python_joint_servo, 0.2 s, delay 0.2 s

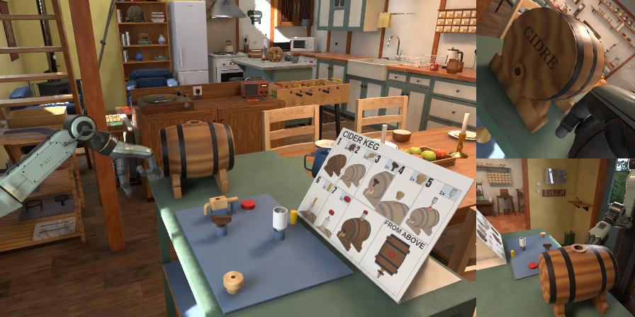R joints -22 -11 132 -11 -75 5, 485 136 100, 19 -6 -98, 96 24 17, 58, tips 20 2 149, 20 105 150, 8 53 90, -13 48 80. Torso joints 748. Camera 316 -917 569, 40 84 -36, 90 -43 -1
arm.servo_j([-0.386, -0.199, 2.303, -0.193, -1.306, 0.089])
arm.gripper.move(0.058)
arm.move_thumb(0.020, 0.002, 0.149)
arm.move_index(0.020, 0.105, 0.150)
arm.move_middle(0.008, 0.053, 0.090)
arm.move_ring(-0.013, 0.048, 0.080)
torso.move(0.748)

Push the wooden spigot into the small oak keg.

arm.servo_j([-0.177, -0.235, 2.305, 0.090, -1.146, -0.380])
arm.gripper.move(0.036)
arm.move_thumb(0.020, 0.019, 0.149)
arm.move_index(0.020, 0.094, 0.150)
arm.move_ring(-0.014, 0.048, 0.080)
